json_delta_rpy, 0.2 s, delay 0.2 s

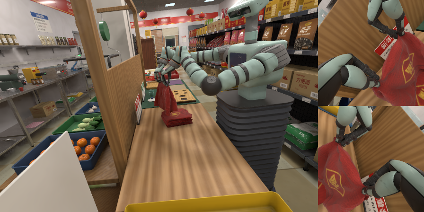R 566 -107 1103, 0 0 -100, 77 64 0, 0, tips 12 30 105, 17 42 105, 3 42 105. L 528 6 1102, -1 1 -100, -100 9 1, 0, tips 13 -32 106, 19 -42 106, 2 -39 106. Base. Camera 595 925 1333, 0 -93 -37, -99 4 -10

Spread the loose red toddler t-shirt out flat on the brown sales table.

{"right": {"position": {"x": 0.1, "y": -0.1, "z": 0.3}}, "left": {"position": {"x": 0.1, "y": 0.4, "z": 0.2}}}
